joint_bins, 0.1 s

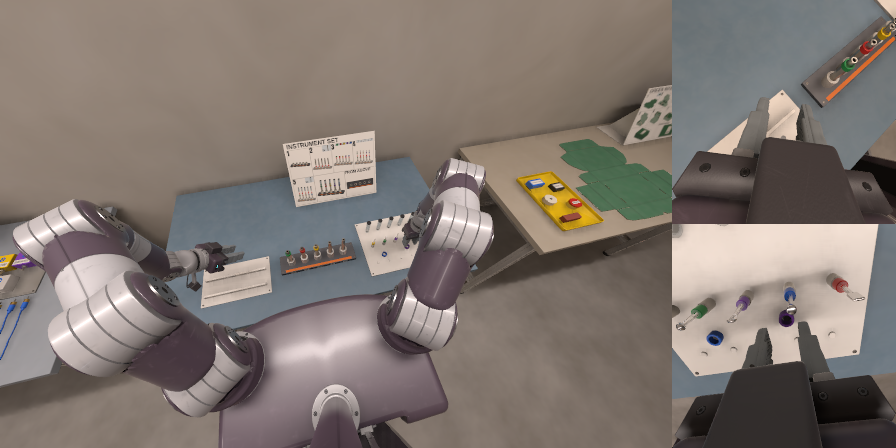R joints 36 47 42 73 1 18 -38, 377 -420 56, 0 1 -100, 0 -100 -1, 33. L joints 34 25 49 95 -96 -42 17, 421 247 179, 43 -52 -74, -76 -65 1, 34. Torso joints 856. Base. Camera 11 -17 890, 53 -12 -84, -23 -97 0

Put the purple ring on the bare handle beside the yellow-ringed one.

128 128 128 128 128 128 128 89 128 128 128 128 128 128 128 93 128 128 128 128
